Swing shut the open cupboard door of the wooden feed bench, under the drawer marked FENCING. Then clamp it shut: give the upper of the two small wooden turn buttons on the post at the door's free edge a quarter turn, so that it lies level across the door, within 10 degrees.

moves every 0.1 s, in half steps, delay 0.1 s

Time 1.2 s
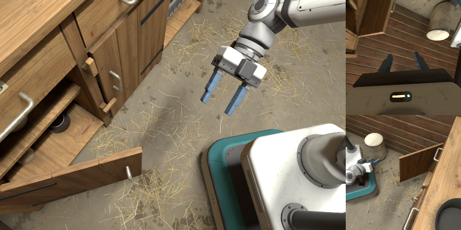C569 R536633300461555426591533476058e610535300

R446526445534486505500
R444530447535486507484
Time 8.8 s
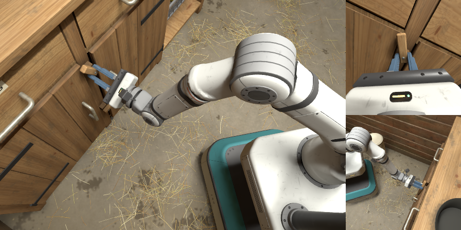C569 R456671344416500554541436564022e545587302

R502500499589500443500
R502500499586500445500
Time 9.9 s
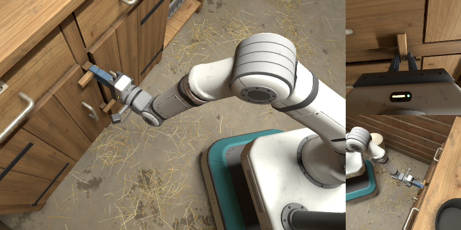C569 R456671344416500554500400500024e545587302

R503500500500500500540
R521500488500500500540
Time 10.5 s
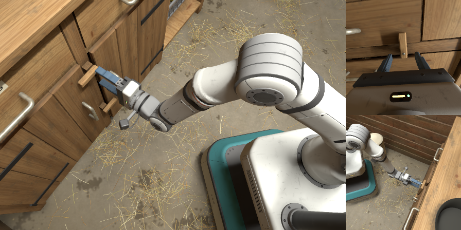C569 R465671338416500554500400500072e546582298

R570498454501500502533
R559500462
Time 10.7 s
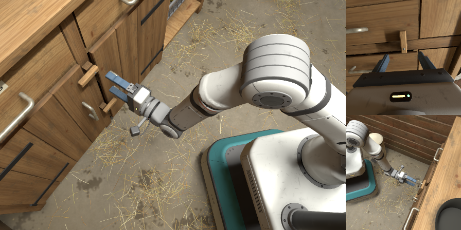C569 R471671334416501554499400500085e547581297

R544500473
R524500485
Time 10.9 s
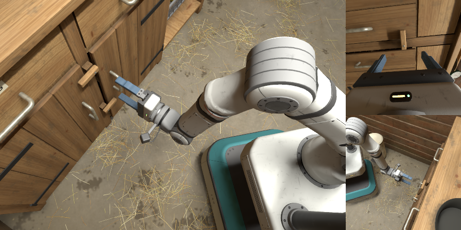C569 R478671330416500554500400500103e547580294

hold
hold
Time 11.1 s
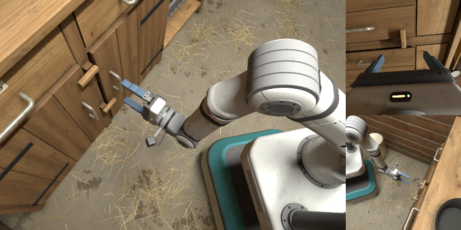C569 R481671328416500554500400500109e547579293

R500498500
hold
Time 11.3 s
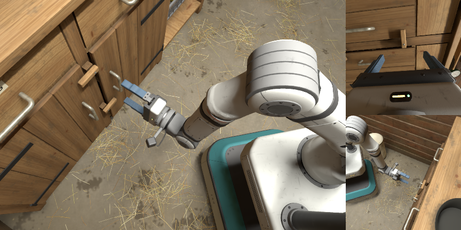C569 R481671328416500554500400500109e547579293

hold
hold
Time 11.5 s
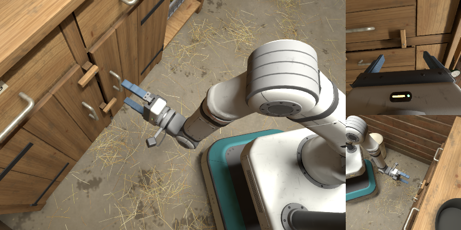C569 R481671328416500554500400500109e547579293

hold
hold
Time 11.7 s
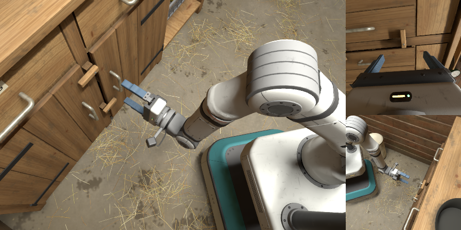C569 R481671328416500554500400500109e547579293

hold
hold
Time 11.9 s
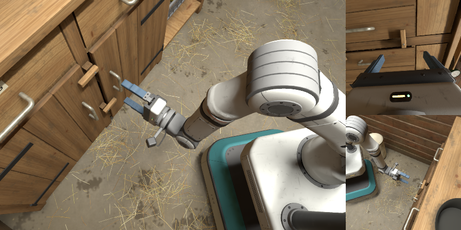C569 R481671328416500554500400500109e547579293

hold
hold
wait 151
done
